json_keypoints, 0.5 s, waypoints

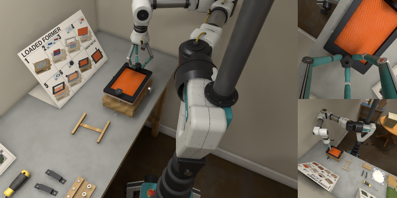R 235 -465 134, 0 0 -100, 97 -25 0, 30, tips 0 -22 199, 17 10 199, -19 11 199. Base. Camera 186 442 930, -2 -66 -75, -99 -7 9
{"arm": {"points": [234.7, -465.9, 254.1, 210.6, -459.2, 134.1, 258.7, -471.5, 134.1], "thumb": [0.0, -22.2, 198.7], "index": [17.4, 9.5, 199.2], "middle": [-18.5, 11.3, 198.7]}, "base": [0.0, 0.0, 0.000]}

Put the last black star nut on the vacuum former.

{"arm": {"points": [235.2, -467.5, 253.8, 234.6, -449.8, 133.8, 236.5, -484.4, 133.7], "thumb": [0.0, -12.4, 195.9], "index": [1.3, 0.8, 193.3], "middle": [-4.2, 2.1, 193.1]}, "base": [-0.1, 0.0, 0.000]}
